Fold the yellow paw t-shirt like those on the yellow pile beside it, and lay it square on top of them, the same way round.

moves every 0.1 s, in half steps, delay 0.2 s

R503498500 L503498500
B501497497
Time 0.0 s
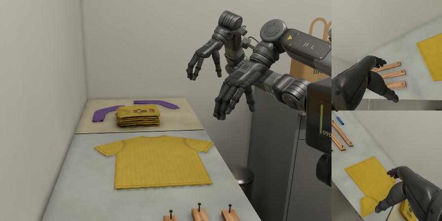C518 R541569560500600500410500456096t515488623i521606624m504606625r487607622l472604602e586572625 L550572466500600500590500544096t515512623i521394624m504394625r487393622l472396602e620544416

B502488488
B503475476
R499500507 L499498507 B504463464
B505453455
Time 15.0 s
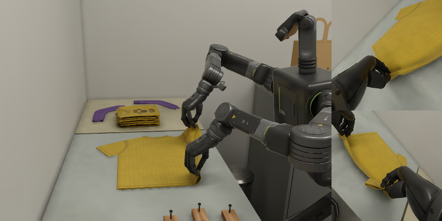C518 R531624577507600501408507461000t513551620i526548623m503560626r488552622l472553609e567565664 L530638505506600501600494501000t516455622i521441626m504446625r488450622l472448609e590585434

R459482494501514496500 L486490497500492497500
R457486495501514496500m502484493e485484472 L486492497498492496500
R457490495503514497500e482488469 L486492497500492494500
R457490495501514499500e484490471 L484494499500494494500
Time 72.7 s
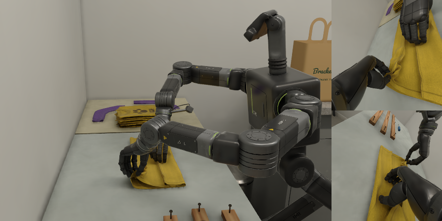C518 R502645545500600500485500401050t515514624i521579625m504579626r487579622l473582609e523583643 L479639499496600500566503425000t517455621i521440626m504441625r487446622l473444609e559589435

Rt500501500m501501500 L510482490497524503500t501487494r500501500l500501500
L510484490497524503500
L510486493497522503500
Ri501500500m500501500 L510488493499520504500
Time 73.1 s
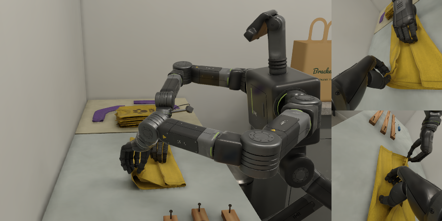C518 R502645545500600500485500401050t515515624i520579625m504579625r487579622l473582609e523583643 L480635497492600499550503414000t517455621i520440625m504442625r487446622l472444609e560589435

L510490493497516503500
L508494494499512501500
L506494497499508501500e500494500
Rm499500500 L503496500
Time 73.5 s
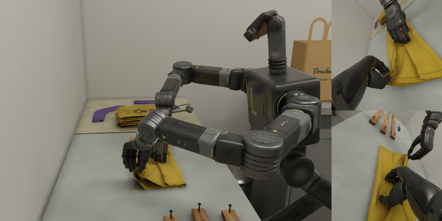C518 R502645545500600500485500401050t515515624i521579625m505580625r487579622l473582609e523583643 L482633495490599499539503408000t517455621i520440625m504442625r487447622l472445609e561589434

hold
hold
hold
hold
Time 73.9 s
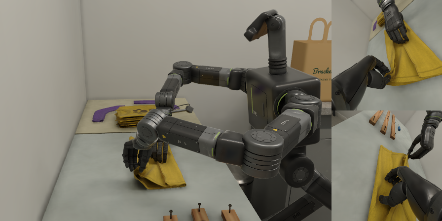C518 R502645545500600500485500401050t515515624i521579625m504580625r487579622l473582609e524583643 L482633495489599499536503407000t517455621i520440625m504442625r487447622l472445609e561589434

hold
Rt501500500
hold
L501498501500498500500
Ri499500500 L504498501501486501500
L507498501503476503500
L510498501504470504500
Rm501500500 L508498500504468504500
L508500500504468504500
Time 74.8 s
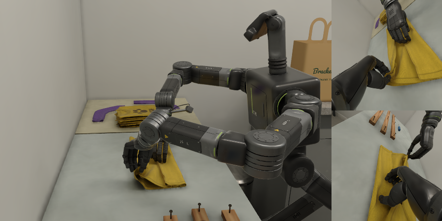C518 R502645545500600500486500401050t515515624i521579625m504580625r487579622l473582609e523583643 L483633495489599499544504410000t517455621i520440625m504442625r487447622l472445609e562588433

L508500500504468504500
Ri501500500m500500501 L510500501504468504500
L508500500504468504500m500506497e515490490
L510502501503468503500
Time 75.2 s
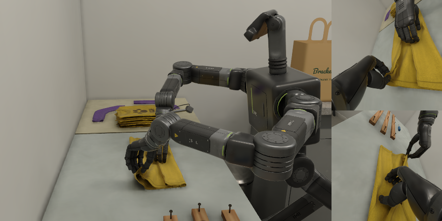C518 R502645545500600500486500401050t515515624i520579625m504579625r487579622l473582609e523583643 L484634495486599499563508422000t517455621i520440625m504442625r487447622l472445609e567588429

L510500501504468504500
L510502501504468504500
L510502501504470507500
L510504501504470507500
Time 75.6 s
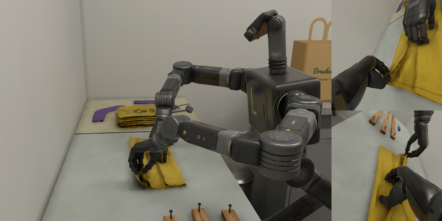C518 R502645545500600500485500401050t515515624i521579625m504579626r487579622l473582609e523583643 L486634495484599498578512438000t517455621i520440625m504442625r487447622l472445609e570586428

Rt500500501 L511504503506470508500
L511504503507470510500
Rm499500500 L511504503507470510500
L511506503506470508500
